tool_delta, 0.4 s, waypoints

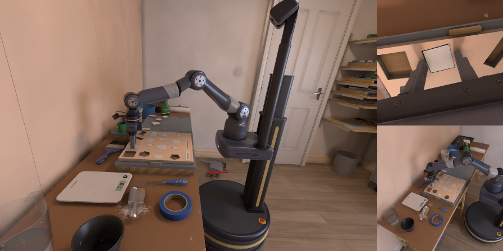R -253 402 794, 0 100 0, -17 0 99, 49. Base. Camera 484, 2 34 94, 100 -7 0

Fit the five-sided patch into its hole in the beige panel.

R494520474500500496505 B500500500
